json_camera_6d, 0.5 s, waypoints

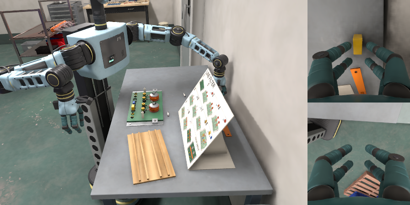R -307 97 856, 6 85 52, 6 52 -85, 24, tips 19 -20 131, 19 20 131, -19 20 131, -19 -20 131. L 386 -43 1333, 5 85 53, 98 7 -20, 26, tips 19 21 131, 19 -21 131, -19 -21 131, -19 21 131. Base. Camera 713, -6 -85 -53
{"right": {"position": [-0.307, 0.097, 0.856], "rotation": [0.996, -0.083, 0.015, 0.056, 0.521, -0.852], "gripper": 0.024, "thumb": [0.019, -0.020, 0.131], "index": [0.019, 0.020, 0.131], "middle": [-0.019, 0.020, 0.131], "ring": [-0.019, -0.020, 0.131]}, "left": {"position": [0.386, -0.043, 1.333], "rotation": [0.205, -0.528, 0.824, 0.977, 0.065, -0.202], "gripper": 0.026, "thumb": [0.019, 0.021, 0.131], "index": [0.019, -0.021, 0.131], "middle": [-0.019, -0.021, 0.131], "ring": [-0.019, 0.021, 0.131]}, "base": [0.000, 0.000, 0.000]}

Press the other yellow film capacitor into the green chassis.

{"right": {"position": [-0.307, 0.097, 0.856], "rotation": [0.996, -0.083, 0.015, 0.056, 0.520, -0.852], "gripper": 0.023, "thumb": [0.019, -0.020, 0.131], "index": [0.019, 0.020, 0.131], "middle": [-0.019, 0.019, 0.131], "ring": [-0.019, -0.019, 0.131]}, "left": {"position": [0.385, -0.042, 1.334], "rotation": [0.205, -0.528, 0.824, 0.977, 0.063, -0.203], "gripper": 0.012, "thumb": [0.019, 0.013, 0.131], "index": [0.019, -0.014, 0.131], "middle": [-0.019, -0.014, 0.131], "ring": [-0.019, 0.014, 0.131]}, "base": [0.000, 0.000, 0.000]}
